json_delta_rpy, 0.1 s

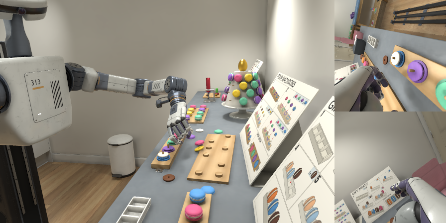R 350 -447 346, 62 72 -31, 77 -63 7, 96, tips 15 -12 123, 21 106 124, 4 106 125, -13 107 122, -28 104 102. L 565 133 58, 48 -7 -87, 28 96 7, 31, tips 16 -15 108, 16 -79 108, 7 -44 74, -10 -40 66, -21 -40 59. Base. Camera 725 -673 377, -26 94 -24, 97 25 -7

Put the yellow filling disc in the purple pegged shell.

{"left": {"position": {"x": 10.2, "y": 11.2, "z": -4.4}, "rotation": {"roll": 0.2, "pitch": -0.3, "yaw": -0.1}, "grip": 0.33}}
